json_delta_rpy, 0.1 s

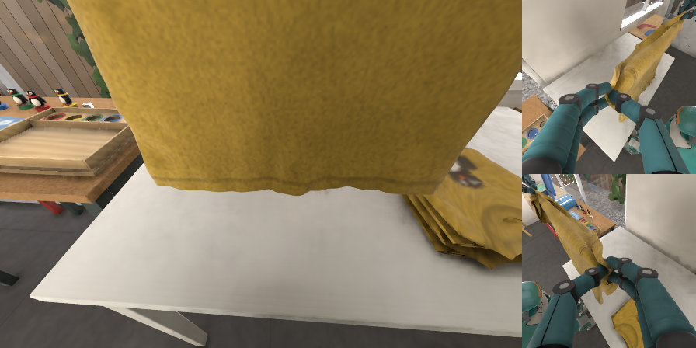R 416 -224 488, 45 67 -58, 78 -61 -9, 0, tips 0 -10 146, 12 3 147, -12 4 146. L 414 222 493, 45 -67 -59, -80 -60 8, 0, tips 0 7 146, 12 -5 147, -12 -5 147. Base. Head 3 42. Camera 193 4 262, 74 4 -67, 5 -100 0

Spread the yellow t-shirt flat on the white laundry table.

{}
